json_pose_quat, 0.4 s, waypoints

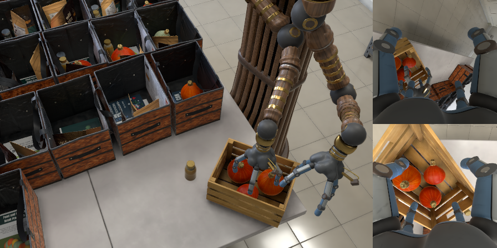R 405 410 226, 14 10 -99, 48 -88 -2, 166, tips 0 -93 179, 92 0 179, 0 92 180, -92 0 180. L 401 640 415, 54 -3 -84, 50 82 29, 195, tips 0 110 179, 110 0 179, 0 -110 179, -110 0 179. Camera 1239 923 1793, -39 -47 -79, -77 64 1
{"right": {"position": [0.405, 0.410, 0.226], "rotation": [0.032, -0.965, -0.246, -0.079], "gripper": 0.166, "thumb": [0.000, -0.093, 0.179], "index": [0.092, 0.000, 0.179], "middle": [0.000, 0.092, 0.180], "ring": [-0.092, 0.000, 0.180]}, "left": {"position": [0.401, 0.640, 0.415], "rotation": [0.274, 0.294, 0.913, 0.072], "gripper": 0.195, "thumb": [0.000, 0.110, 0.179], "index": [0.110, 0.000, 0.179], "middle": [0.000, -0.110, 0.179], "ring": [-0.110, 0.000, 0.179]}}

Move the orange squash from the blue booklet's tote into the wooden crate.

{"right": {"position": [0.433, 0.420, 0.276], "rotation": [0.072, -0.961, -0.250, -0.097], "gripper": 0.195, "thumb": [0.000, -0.110, 0.179], "index": [0.110, 0.000, 0.179], "middle": [0.000, 0.110, 0.179], "ring": [-0.110, 0.000, 0.178]}}
